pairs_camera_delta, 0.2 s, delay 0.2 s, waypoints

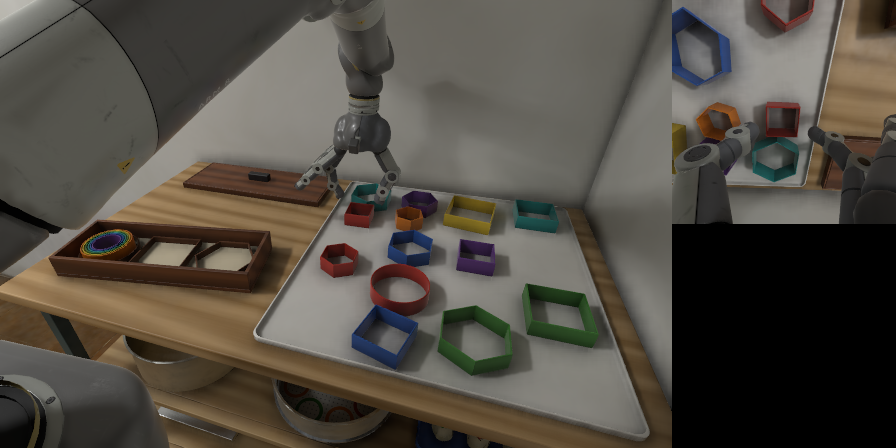R 50 -70 820, -1 85 53, -96 -16 22, 66, tips 0 -46 176, 30 125 157, 0 43 178, -30 125 157. Base. Camera 458, -2 -85 -53

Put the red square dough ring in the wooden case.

position x=+3 y=+5 z=+5 rotation rx=+0.3 ry=+0.1 rz=-0.5 grip=-1 thumb thumb_x=+0 thumb_y=+1 thumb_z=+0 index index_x=+0 index_y=-1 index_z=+1 middle middle_x=+0 middle_y=-1 middle_z=+0 ring ring_x=+0 ring_y=+0 ring_z=+0 | base forward=+0 left=+0 turn_left=+0.0
